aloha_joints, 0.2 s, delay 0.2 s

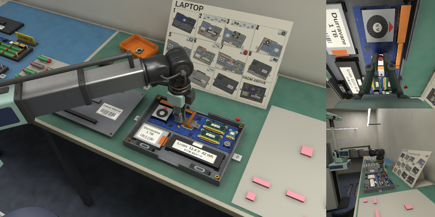R joints 48 91 139 139 0 -91 43, 547 -544 33, 0 0 -100, 100 -2 0, 12. Torso joints 576. Base. Camera -59 -847 820, 58 35 -74, 46 -88 -6
[0.831, 1.596, 0.139, 0.139, -0.001, -1.596, 0.755, 0.12, 0.576, 0.000, 0.000, 0.000]

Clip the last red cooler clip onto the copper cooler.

[0.831, 1.596, 0.138, 0.138, -0.001, -1.594, 0.755, 0.25, 0.576, 0.000, 0.000, 0.000]
